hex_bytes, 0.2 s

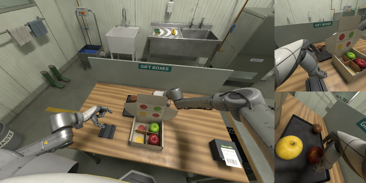R 144 707 538, -7 99 13, -82 -13 56, 59, tips 10 0 134, 17 102 136, 7 47 80, -11 43 71. L -179 572 309, 56 83 -2, -26 15 -95, 51, tips 11 -5 134, 17 -98 136, 7 -47 80, -11 -43 71. Camera 779, 0 73 68, 100 0 0

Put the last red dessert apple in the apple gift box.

8027FC8B58008008006DA800800800800800800800800800800800800800800800800800800802800800800800800800800800800800800800
